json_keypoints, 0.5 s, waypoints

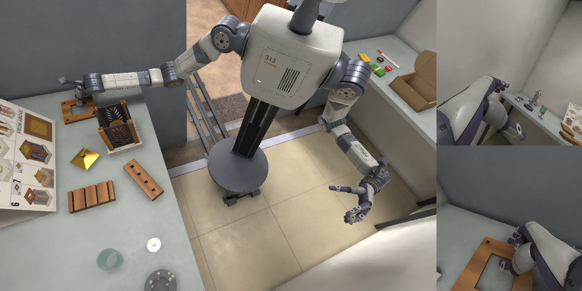R 343 -821 16, 38 -33 -86, -66 -75 0, 27, tips 15 18 124, 15 76 125, 6 44 74, -10 40 66, -22 39 60. L 384 360 177, 43 -88 -19, -85 -34 -40, 96, tips 15 12 123, 21 -106 124, 4 -106 125, -13 -107 122, -28 -104 102. Base. Camera 783 -21 855, -52 -10 -85, -38 92 12
{"right": {"points": [297.7, -781.0, 119.9, 358.6, -803.4, 16.2, 327.5, -838.8, 16.3], "thumb": [15.2, 17.5, 124.1], "index": [14.8, 75.7, 125.4], "middle": [6.1, 43.5, 74.1], "ring": [-10.1, 40.0, 66.4], "little": [-21.5, 39.1, 60.0]}, "left": {"points": [331.8, 465.5, 199.6, 334.3, 340.4, 153.6, 433.5, 379.3, 199.5], "thumb": [15.0, 12.0, 123.1], "index": [21.1, -105.6, 124.2], "middle": [4.0, -106.2, 125.3], "ring": [-12.6, -106.9, 121.5], "little": [-28.1, -104.4, 102.2]}, "base": [0.0, 0.0, 0.000]}

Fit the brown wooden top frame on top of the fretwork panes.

{"right": {"points": [298.5, -781.9, 116.2, 356.2, -807.7, 12.5, 331.3, -836.1, 12.6], "thumb": [15.4, 22.8, 124.2], "index": [14.9, 66.8, 125.5], "middle": [6.1, 43.5, 74.2], "ring": [-10.1, 40.0, 66.5], "little": [-21.2, 39.1, 60.1]}}
